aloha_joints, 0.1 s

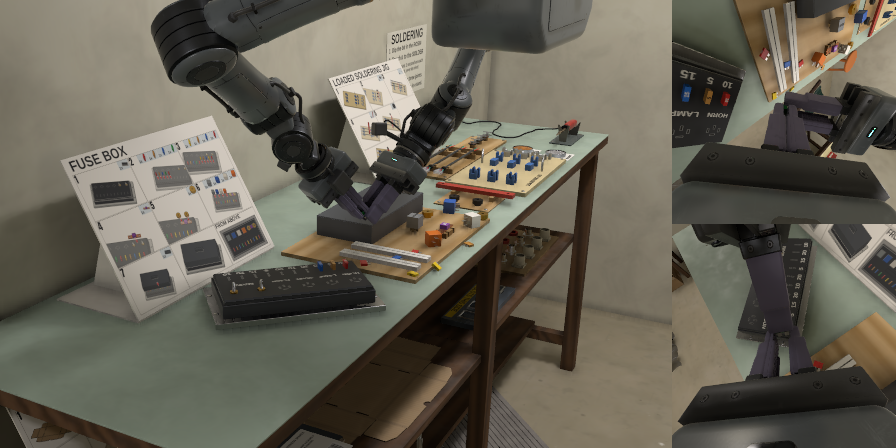R joints 47 46 -118 124 13 -35 -136, 252 -14 136, 31 64 -71, 90 -44 0, 18. L joints 65 38 -111 111 -34 3 -54, 263 9 149, -30 -61 -73, -32 -66 68, 5. Torso joints 632. Base. Camera -436 1377 649, 45 -83 -33, -88 -48 1
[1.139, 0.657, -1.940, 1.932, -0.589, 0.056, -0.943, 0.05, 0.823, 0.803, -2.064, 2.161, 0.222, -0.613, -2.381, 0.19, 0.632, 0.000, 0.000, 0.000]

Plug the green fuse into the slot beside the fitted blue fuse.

[1.139, 0.657, -1.939, 1.933, -0.588, 0.056, -0.943, 0.00, 0.822, 0.803, -2.064, 2.161, 0.222, -0.613, -2.381, 0.35, 0.632, 0.000, 0.000, 0.000]
